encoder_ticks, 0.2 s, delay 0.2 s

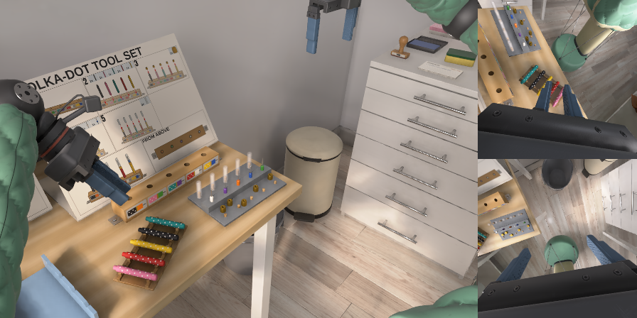R joints 94 35 -63 113 -75 115 -98, 636 -81 308, 0 0 -100, 0 -100 0, 110. L joints 71 70 -58 101 129 -110 -77, 639 440 164, -45 -48 -75, -83 53 16, 23. Torso joints 443. Camera 108 635 620, 61 -53 -59, -65 -76 1
3113,2442,1332,3334,1193,3359,937,110,2857,2841,1388,3196,3512,794,1172,23,443

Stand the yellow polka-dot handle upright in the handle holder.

3113,2442,1332,3334,1192,3359,938,110,2862,2814,1356,3174,3517,744,984,23,444
